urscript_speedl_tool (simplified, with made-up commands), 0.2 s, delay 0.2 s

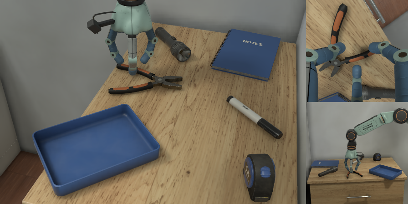R -40 467 744, 0 100 0, -8 0 100, 46, tips 0 -31 146, 27 16 147, -28 16 147. Camera 516, 1 62 79, 100 -2 0

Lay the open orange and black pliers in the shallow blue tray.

speedl(in_tool([-0.035, 0.021, -0.001, 0.03, -0.03, 0.67]), a=5)
rq_move(172)
set_thumb([0.000, 0.000, 0.000])
set_index([0.000, 0.000, 0.000])
set_middle([0.000, 0.000, 0.000])
